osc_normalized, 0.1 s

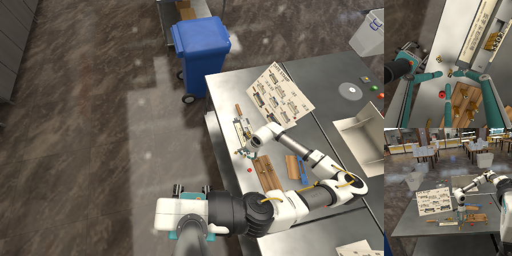R 366 -339 922, 0 -1 -100, 9 -100 1, 32, tips 0 -23 200, 19 11 199, -20 11 200. Base. Camera 36 -9 1996, 42 2 -91, 4 -100 -1

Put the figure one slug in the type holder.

[0.000, 0.002, -0.038, 0.014, 0.001, 0.028, 0.80, 0.000, 0.025, -0.006, -0.031, -0.019, -0.006, 0.031, -0.019, -0.012, 0.000, 0.000, 0.000]
